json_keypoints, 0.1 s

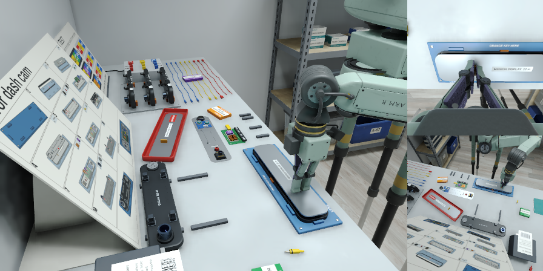R 542 215 47, 0 0 -100, -1 -100 0, 3. Base. Camera 888 676 507, -21 -83 -52, -97 25 -2
{"arm": {"points": [542.1, 214.9, 166.5, 541.9, 227.0, 46.6, 541.7, 203.8, 46.5]}, "base": [0.0, 0.0, 0.000]}

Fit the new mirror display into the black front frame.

{"arm": {"points": [541.6, 215.8, 165.5, 541.9, 225.4, 45.5, 541.7, 205.4, 45.6]}, "base": [0.0, 0.1, 0.000]}
